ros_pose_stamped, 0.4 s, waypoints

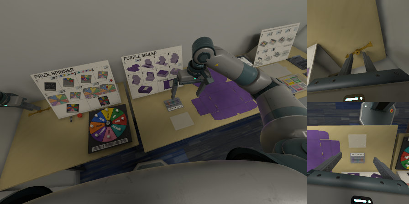R 462 -242 1019, 0 0 -100, 0 100 0, 128. L 642 704 848, 26 -3 -97, 12 99 0, 38. Base. Camera 125 -10 1515, 55 -9 -83, -17 -99 0
right_pose: {position: {x: 0.4621, y: -0.2419, z: 1.0194}, orientation: {x: 0.000, y: -1.000, z: 0.000, w: 0.001}}
right_gripper: {position: 0.1280}
left_pose: {position: {x: 0.6417, y: 0.7038, z: 0.8476}, orientation: {x: 0.062, y: 0.990, z: -0.009, w: 0.130}}
left_gripper: {position: 0.0383}
base: {forward: 0.0000, left: 0.0000, turn_left: 0.000}

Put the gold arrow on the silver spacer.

right_pose: {position: {x: 0.4625, y: -0.2418, z: 1.0192}, orientation: {x: 0.000, y: -1.000, z: 0.000, w: 0.001}}
left_pose: {position: {x: 0.6427, y: 0.7024, z: 0.8195}, orientation: {x: 0.058, y: 0.990, z: -0.004, w: 0.129}}
base: {forward: 0.0001, left: 0.0000, turn_left: 0.000}
